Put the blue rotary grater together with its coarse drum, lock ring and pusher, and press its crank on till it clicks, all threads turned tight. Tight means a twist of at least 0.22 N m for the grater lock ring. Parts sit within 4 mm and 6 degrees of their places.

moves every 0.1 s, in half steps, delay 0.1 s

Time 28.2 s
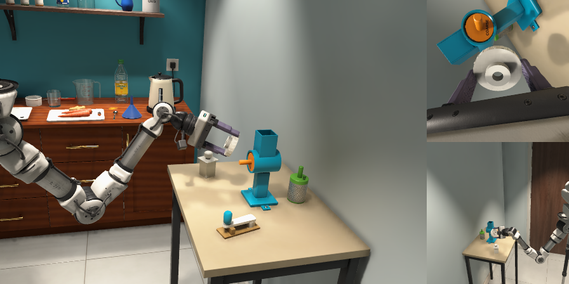C521 R525602513596528495474593527076e415655485

R491510421472466468500
R502524434476466470500
R514530449480466473500
R516528469487474479500
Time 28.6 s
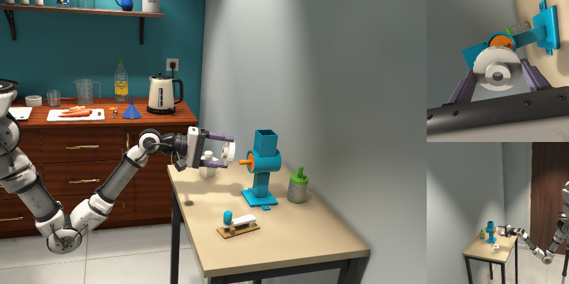C521 R524604498599507515492600504076e404664467

R515520485493482485500
R508510497
R504502498
R500500500500500500500
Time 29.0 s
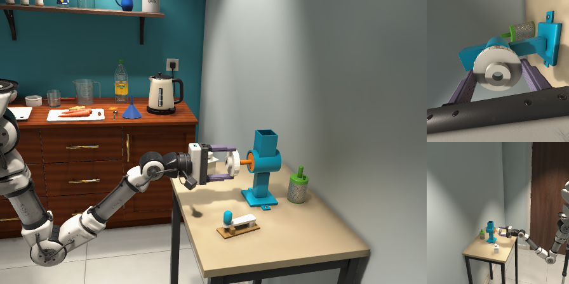C521 R526608494597499525501600498076e401666463

hold
R502500500
R510500505
R518500507
R527500510
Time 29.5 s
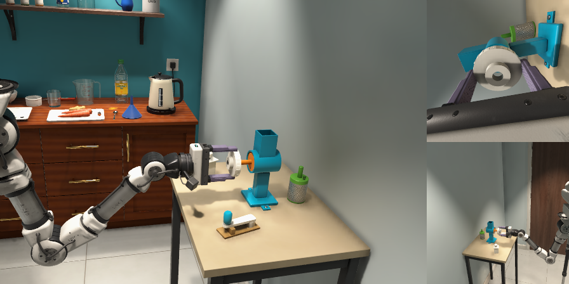C521 R528608495597499525501600498076e403665464

R534500508
R535500510
R533500510
R530498508
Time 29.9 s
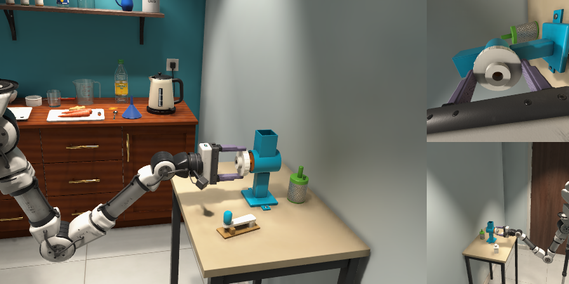C521 R534608497597499525501600498076e407664466

R524500506
R518500503
R512500503
hold
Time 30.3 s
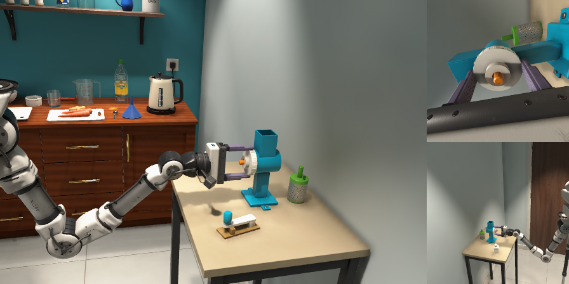C521 R539608498597499525501600499076e411662468

hold
R506500500524500506507
R506500500549500513500
R506500500581500522500
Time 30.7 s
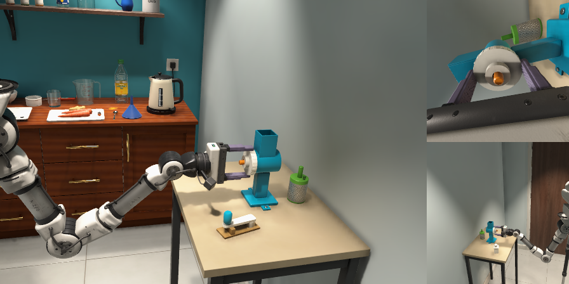C521 R539608498597499525498600509076e411662468

R506500500604500527500e498496524
R506500500616500532500
R506500500620500532500
R504500500620500532500
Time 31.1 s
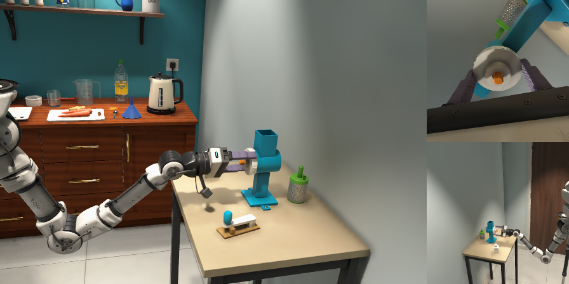C521 R539608498597500525480559578076e410661473

R504500500618500532500
R504500500618500532500e494492534
R504500500620500532500
R504500500620500532500
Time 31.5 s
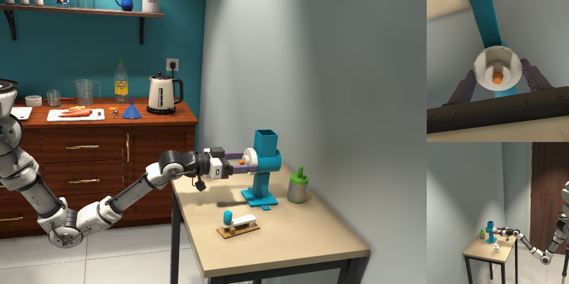C521 R539608498597500526475487596076e409661477

R504500500618500532500
R504500500618500532500e492484552
R504500500620500532500
R504500500620500532500
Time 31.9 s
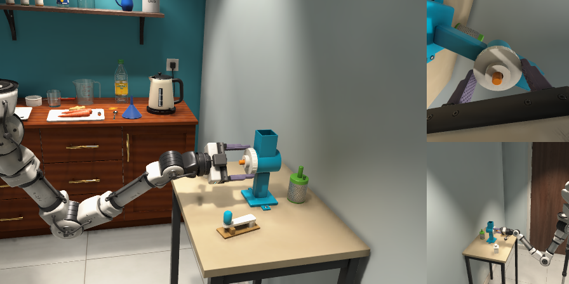C521 R539608498597500526486416553076e407659485

R504498500618500532500e491466574
R504498500618502532500
R504498500620502532500
R504498500620500532500
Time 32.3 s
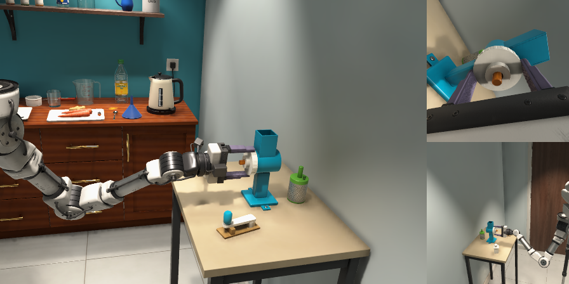C521 R539609498597500525510408462077e404649504

R502498500616500532500
R502498500596500527500
R502498500571500519513
R502498500539500511500
